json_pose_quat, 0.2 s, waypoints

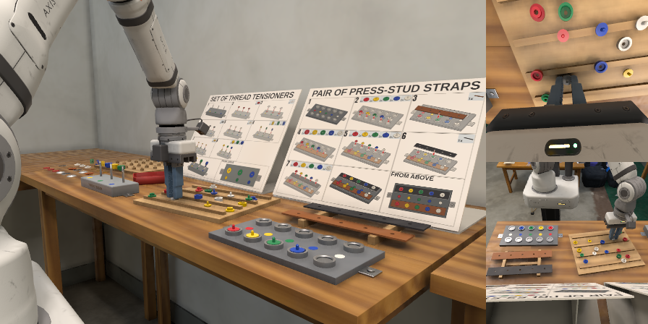R 494 362 27, 0 0 -100, 15 -99 0, 14. Camera 65 -409 212, 63 77 -13, 77 -64 -2
{"arm": {"position": [0.494, 0.362, 0.027], "rotation": [0.002, 0.997, 0.074, 0.000], "gripper": 0.014}}

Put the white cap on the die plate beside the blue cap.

{"arm": {"position": [0.494, 0.362, 0.026], "gripper": 0.000}}
